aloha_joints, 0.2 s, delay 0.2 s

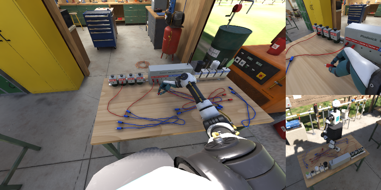R joints 17 44 85 84 -70 0, 501 -356 73, -8 63 -77, 99 13 0, 2, tips 15 35 125, 16 58 126, 6 45 63, -10 43 56, -22 41 51. Torso joints 395. Base. Head -22 48. Camera 70 -35 635, 61 -25 -75, -37 -93 0
[0.302, 0.774, 1.482, 1.469, -1.219, -0.002, 0.02, 0.015, 0.035, 0.125, 0.016, 0.058, 0.126, 0.006, 0.045, 0.063, -0.010, 0.043, 0.056, -0.022, 0.041, 0.051, 0.395, 0.000, 0.000, 0.000, -0.383, 0.838]

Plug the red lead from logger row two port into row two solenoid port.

[0.298, 0.777, 1.487, 1.477, -1.218, 0.002, 0.00, 0.016, 0.045, 0.122, 0.018, 0.048, 0.123, 0.006, 0.045, 0.063, -0.010, 0.043, 0.056, -0.021, 0.041, 0.052, 0.395, 0.000, 0.000, 0.000, -0.383, 0.838]
